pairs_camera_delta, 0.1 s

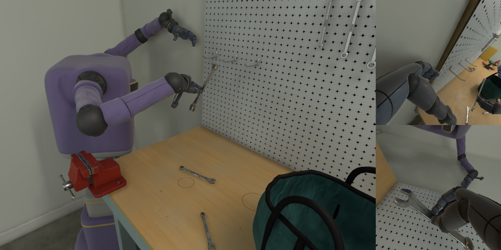R 44 -144 996, 79 23 58, -39 -55 74, 2, tips 17 32 105, 26 49 106, 7 49 106. L -17 -432 1228, 4 84 -55, -96 -11 -25, 83, tips 17 11 104, 26 -92 107, 7 -92 107. Camera 620, 0 -90 -43

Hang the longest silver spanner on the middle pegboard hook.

R: position x=+16 y=-20 z=+5 rotation rx=-4.0 ry=-6.2 rz=-6.8 grip=-2 thumb thumb_x=+3 thumb_y=+23 thumb_z=-11 index index_x=+0 index_y=-15 index_z=-8 middle middle_x=+0 middle_y=-7 middle_z=-3 | L: position x=+0 y=+0 z=+0 rotation rx=+0.0 ry=+0.1 rz=-0.1
